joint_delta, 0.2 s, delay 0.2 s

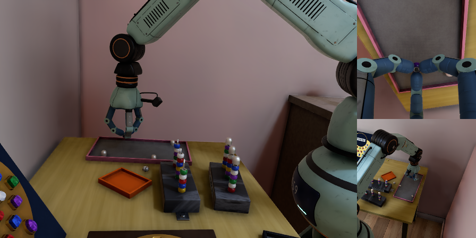R joints 11 41 86 2 45 -68, 541 -108 865, 0 -1 -100, 55 83 0, 10, tips 0 -13 132, 11 6 132, -11 6 132. Torso joints 271. Base. Camera 344 601 1150, 6 -95 -29, -99 -9 9

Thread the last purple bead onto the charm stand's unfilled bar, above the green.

R437373642487488526498t500500499i499499499m502499500 B500500500
